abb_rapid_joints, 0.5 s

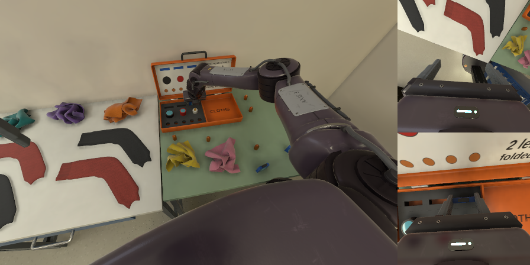R joints 82 31 -107 58 -46 -16 -49, 713 -284 42, 49 -13 -86, -26 -97 0, 49. L joints 164 40 -147 110 -78 47 -42, 428 281 376, 0 0 -100, 2 -100 0, 110. Torso joints 740. Base. Head -26 54. Camera 122 -31 641, 52 -25 -82, -43 -90 0
T_ROB_R: MoveAbsJ [82.0,31.4,-107.1,57.9,-45.8,-15.7,-48.6], vmax, fine, tool0;
T_ROB_R: g_MoveTo 49.4;
T_ROB_L: MoveAbsJ [164.2,40.1,-146.6,109.6,-77.8,47.2,-41.7], vmax, fine, tool0;
T_ROB_L: g_MoveTo 110.0;
Set_torso [740.1];
Set_base [0.0,0.0,0.0];
Set_head [-25.8,54.4];

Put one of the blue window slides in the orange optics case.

T_ROB_R: MoveAbsJ [81.4,30.9,-107.2,56.9,-45.3,-15.4,-48.9], vmax, fine, tool0;
T_ROB_R: g_MoveTo 64.4;
T_ROB_L: MoveAbsJ [164.1,40.0,-146.7,109.5,-77.7,47.2,-41.7], vmax, fine, tool0;
Set_base [0.0,0.1,0.0];
